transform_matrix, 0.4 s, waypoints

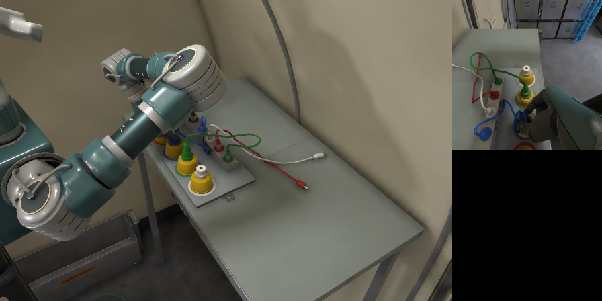R 442 25 97, 57 3 -82, -43 -84 -33, 2, tips 16 35 124, 16 59 126, 6 45 63, -10 43 56, -22 37 54. Base. Camera -13 -707 794, 49 56 -67, 75 -66 0
matrix: 0.697 -0.429 0.574 0.442 -0.541 -0.840 0.030 0.025 0.470 -0.332 -0.818 0.097; gripper: 0.002; thumb: 0.016 0.035 0.124; index: 0.016 0.059 0.126; middle: 0.006 0.045 0.063; ring: -0.010 0.043 0.056; little: -0.022 0.037 0.054
base: 0.000 0.000 0.000

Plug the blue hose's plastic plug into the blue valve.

matrix: 0.703 -0.427 0.568 0.440 -0.541 -0.840 0.038 0.025 0.461 -0.334 -0.822 0.096; gripper: 0.000; thumb: 0.017 0.050 0.119; index: 0.019 0.043 0.120; little: -0.021 0.037 0.055
